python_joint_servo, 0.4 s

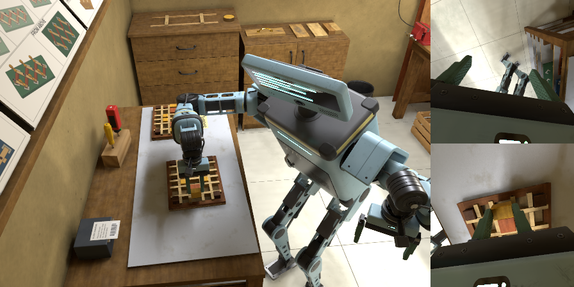R joints 113 43 -76 110 -92 90 3, 500 -161 86, 8 16 -98, 89 -46 0, 38. L joints 67 97 -1 123 117 -116 65, 299 440 249, 0 -1 -100, 47 -88 1, 110. Torso joints 377. Base. Camera 956 653 1057, -44 -64 -63, -81 58 -3
right.servo_j([1.967, 0.752, -1.329, 1.913, -1.602, 1.569, 0.054])
right.gripper.move(0.038)
left.servo_j([1.165, 1.701, -0.022, 2.150, 2.049, -2.021, 1.137])
left.gripper.move(0.110)
torso.move(0.377)
base.move(0.000, 0.000, 0.000)

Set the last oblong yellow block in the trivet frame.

right.servo_j([1.933, 0.759, -1.347, 1.927, -1.647, 1.540, 0.064])
right.gripper.move(0.028)
left.servo_j([1.166, 1.701, -0.023, 2.150, 2.049, -2.022, 1.136])
